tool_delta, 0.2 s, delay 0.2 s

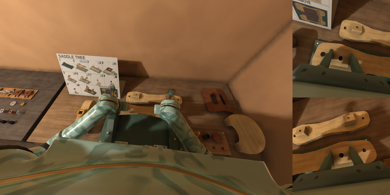R 102 535 263, 5 89 46, 100 -1 -9, 50. L -147 534 287, 5 89 46, 100 0 -9, 50. Base. Camera 650, 0 84 55, 100 0 0

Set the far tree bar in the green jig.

R494500509500500501490 L494500509500500501490 B500500500
